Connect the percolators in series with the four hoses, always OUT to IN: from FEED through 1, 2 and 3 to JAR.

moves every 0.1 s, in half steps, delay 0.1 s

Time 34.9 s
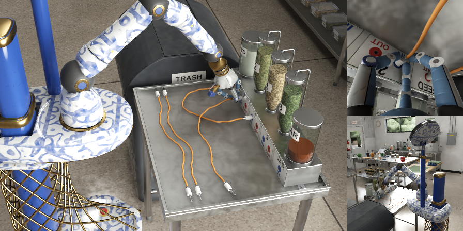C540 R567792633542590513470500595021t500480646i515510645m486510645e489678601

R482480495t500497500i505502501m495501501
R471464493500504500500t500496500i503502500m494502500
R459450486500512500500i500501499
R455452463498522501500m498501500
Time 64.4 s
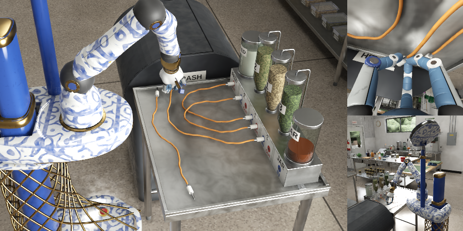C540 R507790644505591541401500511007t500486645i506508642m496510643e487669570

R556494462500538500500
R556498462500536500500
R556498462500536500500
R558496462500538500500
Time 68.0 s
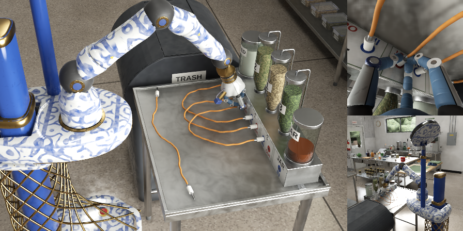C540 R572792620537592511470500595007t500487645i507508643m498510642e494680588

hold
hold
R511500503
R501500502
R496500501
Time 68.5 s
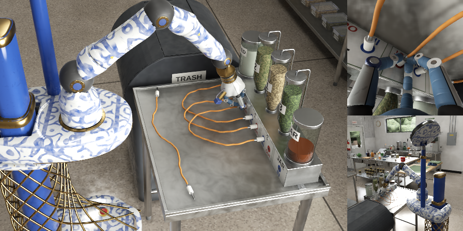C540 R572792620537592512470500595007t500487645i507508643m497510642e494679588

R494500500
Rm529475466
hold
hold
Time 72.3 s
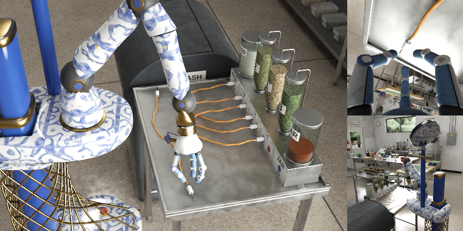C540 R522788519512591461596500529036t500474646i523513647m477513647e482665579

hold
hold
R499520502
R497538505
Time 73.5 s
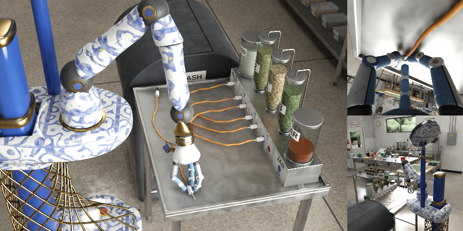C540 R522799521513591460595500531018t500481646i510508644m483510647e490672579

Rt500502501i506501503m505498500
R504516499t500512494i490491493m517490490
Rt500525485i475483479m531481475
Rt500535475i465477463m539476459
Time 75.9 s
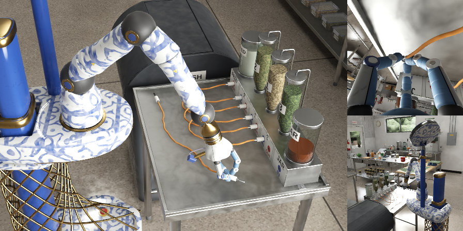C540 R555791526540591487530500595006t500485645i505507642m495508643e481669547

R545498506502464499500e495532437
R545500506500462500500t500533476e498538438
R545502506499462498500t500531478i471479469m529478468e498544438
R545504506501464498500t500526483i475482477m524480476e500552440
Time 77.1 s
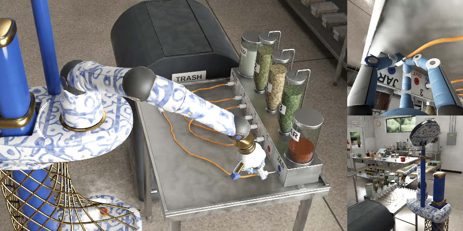C540 R579793530539591515464500593006t500485645i505507642m494508643e483696519

hold
R508496508
R517492516499500502500
R521494515
R520498511501500502500
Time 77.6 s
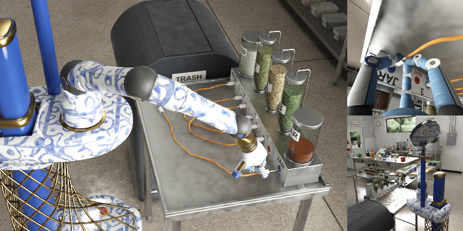C540 R581793532538591515464500593006t500485645i505507642m494508643e485696520

R518500505
R522498504
R522500506
R525500508
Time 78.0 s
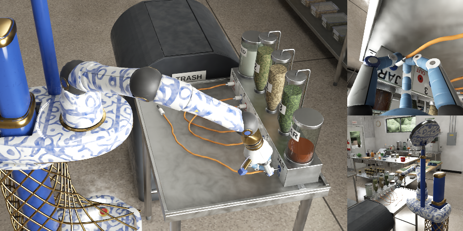C540 R585792534538591515464499593006t500485645i505507642m494508643e488699522

R531500508t500528482i474481475m525480475
R531500508t500531479i471479470m528478470
R538500510t500533476i468477465m530476465
R541502512499498498500
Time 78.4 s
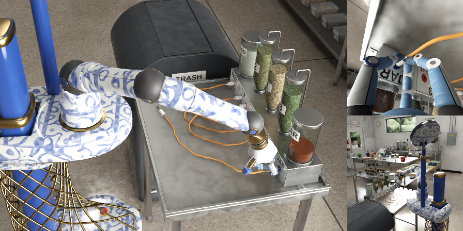C540 R588792534537592515465499594006t500486645i506507643m496509643e491702524

R527500507m530476466
Ri467477465
R525502508
hold
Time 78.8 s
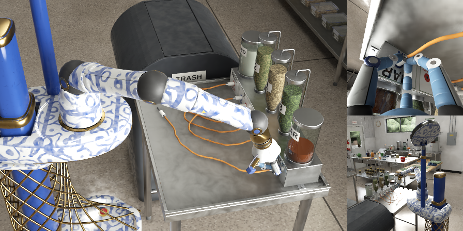C540 R591792535536592515464499593007t500487644i506508643m496510643e493704526

R523502508
R514502507
R503502503
R497502503
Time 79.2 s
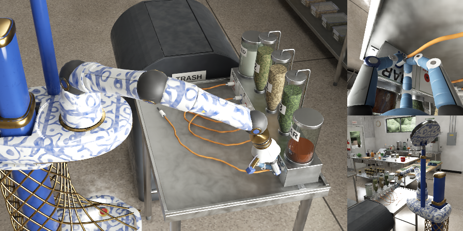C540 R590792535537592515464500593006t500486644i506508643m496509643e493704525

R494500502t500532477
hold
R497500503m531476465
hold
hold
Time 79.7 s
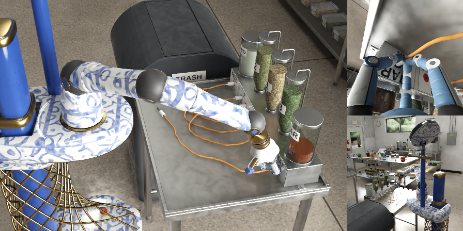C540 R590792535538591515464500593006t500486644i504507642m495509643e492702524

R499500502t500529480i472480471m529479470
Rt500516491i486488488m515487487
Rt500499500i506500501m495499500
Rt500493502i514504504m487504503
R494500500t500492502i516505504m488503503
R491496496i516504505m490502503
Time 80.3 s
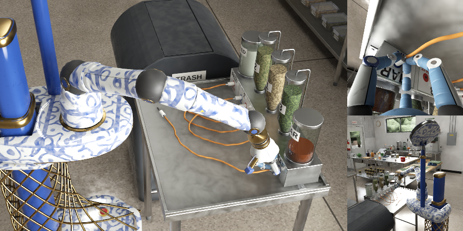C540 R590792535538591515464500593012t500482645i507508643m491509644e492702524

R486488495t500496501i510503503m494501502
R481480497t500498500i504501500m496501500
R471466493500496500500t500497500i501501499m496502500
R461452492500490500500
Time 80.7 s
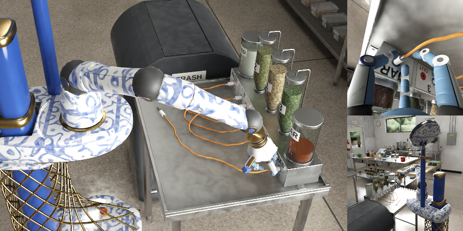C540 R587790534538591515464500593032t500476647i523512648m481511647e489699523

R445450503500478500500
R433458520500468500500
R429478542501464502500
R431496558501462502500
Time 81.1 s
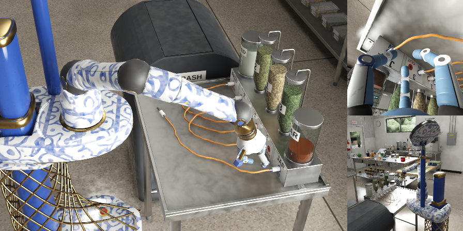C540 R575780535536591520451501587036t500474647i522513646m478513647e479690519

R433504566502460501500
R433504568502460501500
R434504570500462500500
R434504570500462500500
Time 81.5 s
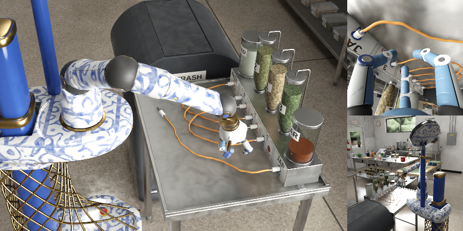C540 R560780549528591529428500570036t500474647i523513646m478513647e472686516

R432504570502462501500
R431504568502462501500
R433504568501462502500
R433504568501462502500
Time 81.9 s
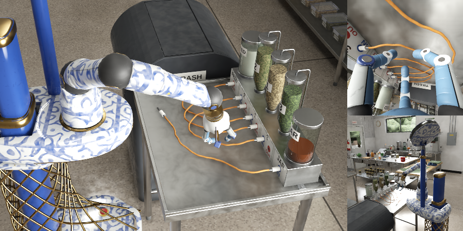C540 R546781564520591536412500548036t500474647i523513646m478513647e468683515

R434506570501462502500
R433504568502462499500
R433504568502462499500
R433504568501462502500
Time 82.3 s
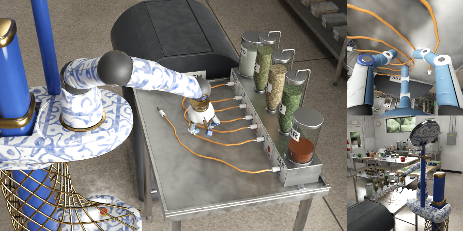C540 R531782579509592539402500521036t500474647i523513646m478513647e468682516

R436504569501462502500
R435504567500464500500
R433504568500464500500
R433506568501462502500
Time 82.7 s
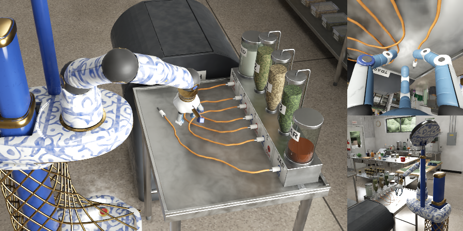C540 R516783594498592540400500493036t500474647i523513646m478513647e471681519

R437512567502462501500
R440518562502466501500
R453520548500472500500
R469520531500480500500
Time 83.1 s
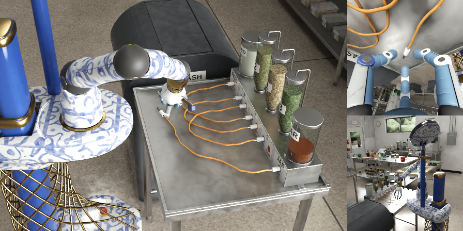C540 R502786608486591538406500466036t500474647i523513646m478513647e479682525

R483512515
hold
R500500500500500500500
hold
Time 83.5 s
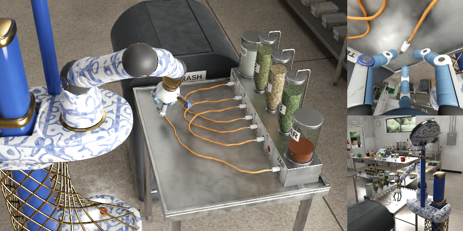C540 R497789612483591537409500458036t500474647i523513646m478513647e483683528

R501502502500498500500
R501520504500492500500
R500538506500488500500
R502544506500492500500
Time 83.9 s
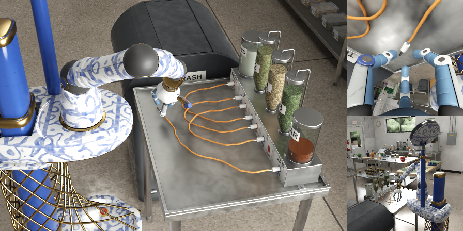C540 R497791613482591536410500455036t500474647i523513646m478513647e485685529

R501540504t500503500i498499500m502499500
R501528502t500506500i496498500m504498500
R498518501
R500514500t500506500i498498501m504497500
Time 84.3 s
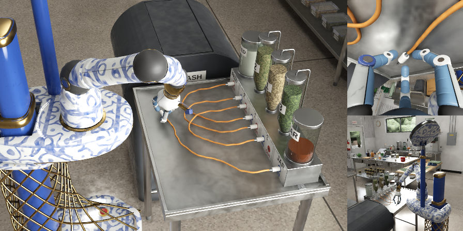C540 R498799613480591535412500452031t500476647i519512646m479512647e490690531

R500514500t500505500i500499502m504497500
R501516502t500505500i502499503m504497500
R498518501t500505500i502499503m504498500
R496520499t500502500i502498503m501500500
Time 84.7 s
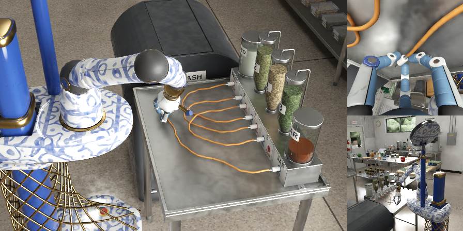C540 R498800614481591536412501452018t500483646i510509644m483509647e491690532

Rt500506497i499496499m509495495
Rt500521489i482486487m527484482
R496518499t500532479i470480471m538478466
Rt500535476i468478466m536477463
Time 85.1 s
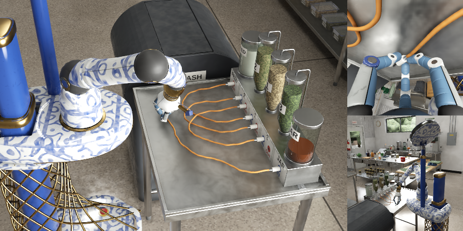C540 R498801614482591537412502452010t500484645i507508643m490508644e491690532

R493516498m531477466
Ri470479468
hold
hold
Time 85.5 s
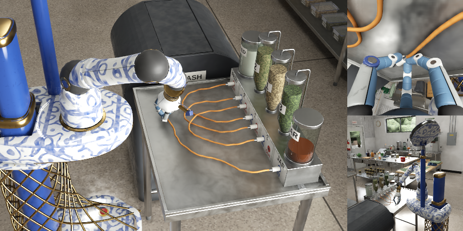C540 R498801614483591537412502452006t500485644i506506642m496508642e491691532

R496500493497502505500
R503478489497506505500
R518452483499518502500
R530440473499530502500t500529482i474482476m525479475
R540444464501536502500t500526484i477483479m522481478
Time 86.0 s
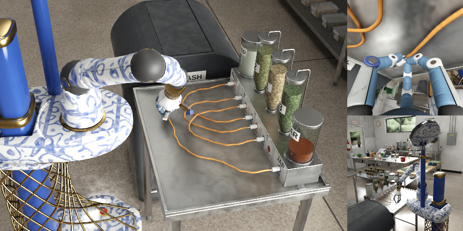C540 R500796612484591537409501458006t500486645i506507642m496509642e487688529

R551458457501540502500t500529481i474481475m525479474
R555474452500540500500t500532478i471480470m528477469
R559488449500538500500t500534476i469479467m529476466
R561496448500538500500
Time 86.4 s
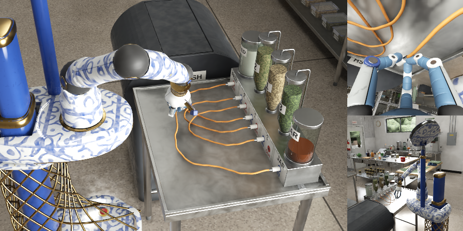C540 R510786603494591540401500485006t500485645i506507642m496509643e477681523

R562498446500540500500t500529481i474482475m525479474
R560498446498540501500t500524486i479484482m520481481
R560498446498540501500
R561498448499538498500t500526484i477483479m522480478
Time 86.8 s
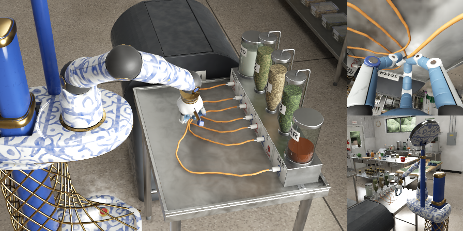C540 R524786591505591540401499515006t500485645i506507642m496509643e473680521

R559498449499538498500t500526484i478484480m521481479
R559498449500540500500t500525485i478484481m521482480
R561498448500540500500
R561498448498538499500
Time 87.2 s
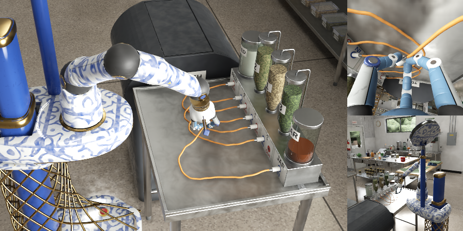C540 R537785580517591537410499543007t500485645i506507642m496509643e472680521

R559498449498538499500t500527484i476483479m522481478
R561500448500540500500t500530480i473481474m526479473
R561504450500540500500t500529482i474482476m525479475
R561512457498538501500t500526484i477484480m521481479
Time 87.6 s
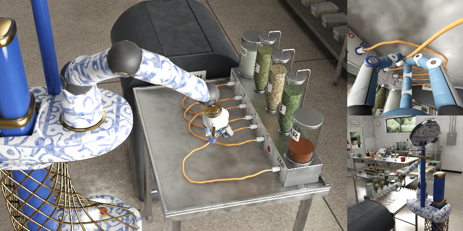C540 R551785568527591531426499567006t500485645i506507642m496509643e474679523

R562516460498536499500t500528482i475482477m524479476
R562522462499538498500t500531479i472480472m527478471
R561528467500538500500t500534476i469479467m530476466
R553528475498532501500
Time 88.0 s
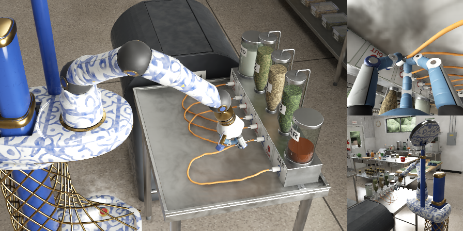C540 R565788559534591522448499585006t500485645i506507642m496509643e481681528

R541524483498524499500
R525514491498516499500
hold
Rt500529481i474481475m525478474
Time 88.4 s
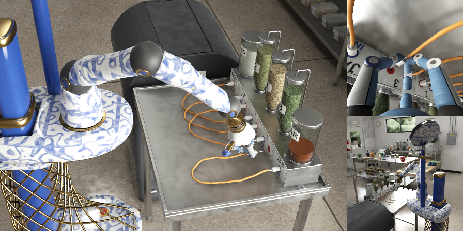C540 R574793555538591515465500593006t500486645i506507642m496509643e488685533

Rt500525485i478484481m521481480
hold
R505498503500502500500
R513494509500506500500
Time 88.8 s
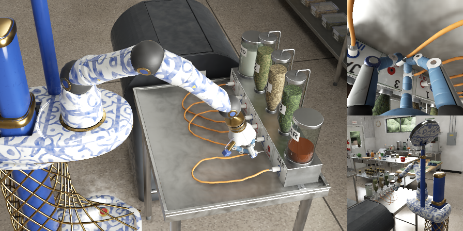C540 R574793555538591514465500594007t500486645i506507642m496509643e488685534

R518492512
R519496509
R518500505
R519500503
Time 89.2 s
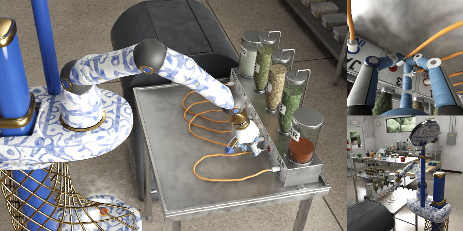C540 R578792557538591513468500595007t500485645i506507642m496509643e490685536

R522498504
R522500506
R527500507t500527483i476482478m523480477
R533500508t500530480i472480474m525478473
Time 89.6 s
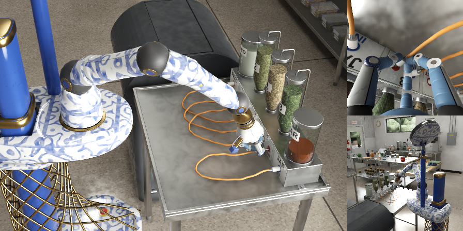C540 R581792557538592513468500595007t500486645i507507643m496509643e492688537

R535498507t500532477i469479468m528476468
R540502510t500533475i467478466m529475466
R538502508t500533476
hold
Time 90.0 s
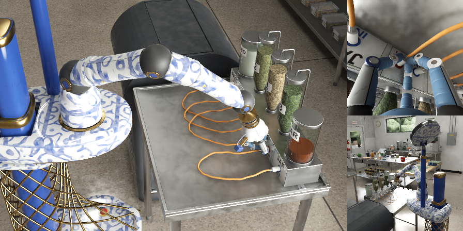C540 R585792559537592513468500595007t500487644i507508643m498510642e495691539

hold
R511502503
R501502502
R498502499
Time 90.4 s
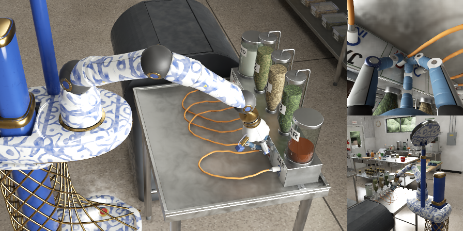C540 R585792558537592513468500595007t500487644i507508643m498510642e495691539

R496500499
R496500499500500500500
hold
hold
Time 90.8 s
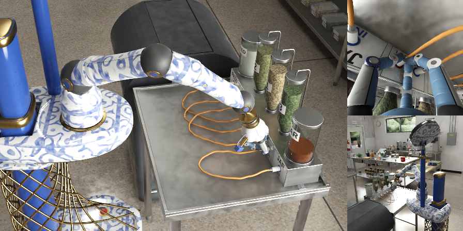C540 R585792558538591513468500595006t500487645i506508642m497510643e494690538

R498502501t500530479i471480471m528479470
R500502500t500516491i485488488m514487487
Rt500498500i505499501m494499501
R498500499t500491502i512503504m486504504
R493500498t500491502i514504505
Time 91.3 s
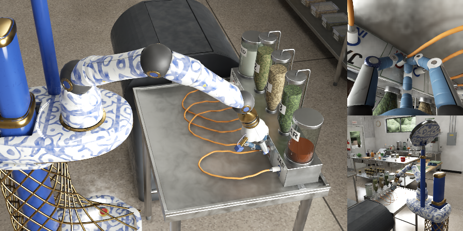C540 R585792559538591513468500595008t500486645i507508643m495510643e494690538

R491496496i514503505m489502503
R487488497i513502503m491501502
R481480497t500498500i504501500m492499501
R471468493t500494500i505503499m491502500
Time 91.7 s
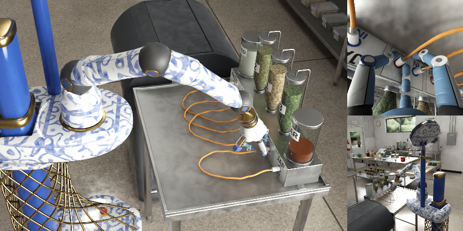C540 R583791558538591513468500595030t500477647i521512648m482513647e493688538

R462458490t500488500i508506499m490505500
R451446480t500487500i510506499m489507500
R443440472m492505500
R438440463
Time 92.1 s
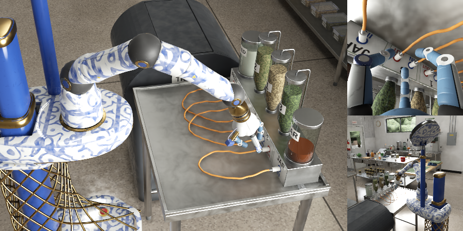C540 R575782555539591513468500595050t500467647i529517647m471516647e485679536

R438444455
R439448450
R440448448
R440450448
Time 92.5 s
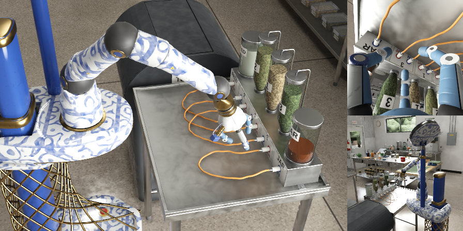C540 R562770546539591512468501595060t500462647i533519646m467519647e469669531

R443454451
R457462462
R470474475
R486488485
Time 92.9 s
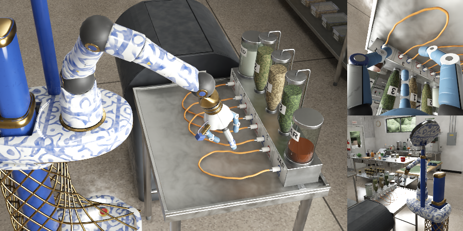C540 R550760536539591512468500595060t500462647i533519646m467519647e455663529

R497496495
hold
hold
hold
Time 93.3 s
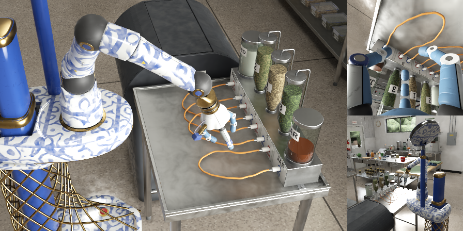C540 R548759534538592513468500595060t500462647i533519646m467519647e453662528

hold
hold
hold
hold
